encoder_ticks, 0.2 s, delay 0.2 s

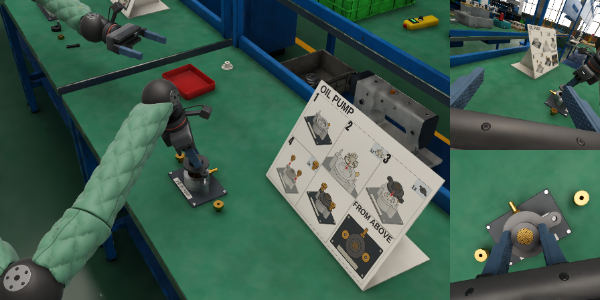R joints 87 58 -71 105 -105 94 54, 823 -363 94, 34 -6 -94, -16 -99 0, 37. L joints 108 47 -102 117 11 -18 -86, 814 6 229, 65 -76 -7, -76 -65 5, 110. Torso joints 467. Camera 536 -1365 966, 27 73 -63, 94 -35 -1
3033,2702,1239,3244,853,3117,2658,37,3273,2583,891,3375,2174,1840,1070,110,467

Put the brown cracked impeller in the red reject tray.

3029,2722,1243,3245,856,3112,2641,27,3319,2551,842,3367,2221,1833,1064,70,467
